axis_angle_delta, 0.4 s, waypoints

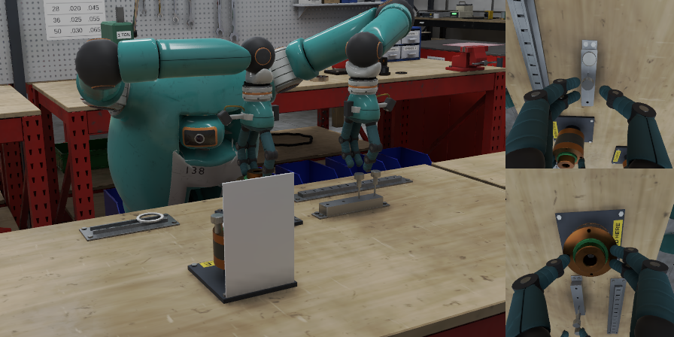R 445 -26 964, 1 -1 -100, -100 0 -1, 59, tips 0 -38 146, 12 38 147, -12 38 147. L 497 192 966, 0 0 -100, 100 -1 0, 27, tips 0 23 145, 12 -22 147, -12 -22 147. Base. Camera 1627 -632 1320, -86 43 -26, 45 89 -2

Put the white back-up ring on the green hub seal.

right position: 0.0 0.0 1.0; gripper: 6.1; thumb: 0.0 -0.1 0.0; index: 0.0 0.1 0.0; middle: 0.0 0.1 0.0
left thumb: 0.0 0.0 0.0; index: 0.0 0.0 0.0; middle: 0.0 0.0 0.0
